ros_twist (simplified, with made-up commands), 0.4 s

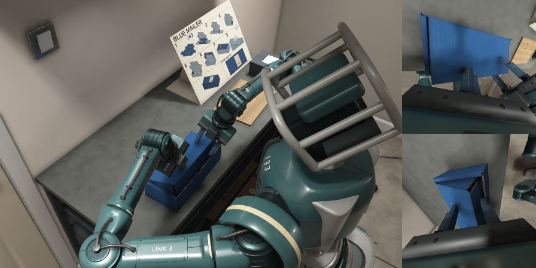R 400 -86 107, 34 20 -92, -93 -6 -36, 52. L 397 42 133, 3 -47 -88, 3 -88 47, 0. Base. Camera -71 588 979, 42 -57 -70, -80 -59 1

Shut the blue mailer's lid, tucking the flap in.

right_twist: {linear: {x: -0.001, y: -0.001, z: 0.003}, angular: {x: 0.00, y: -0.01, z: -0.01}}
right_gripper: {position: 0.068}
left_twist: {linear: {x: -0.001, y: -0.001, z: -0.001}, angular: {x: 0.01, y: 0.00, z: -0.01}}
left_gripper: {position: 0.000}
cmd_vel: {linear: {x: 0.000, y: 0.000}, angular: {z: 0.000}}
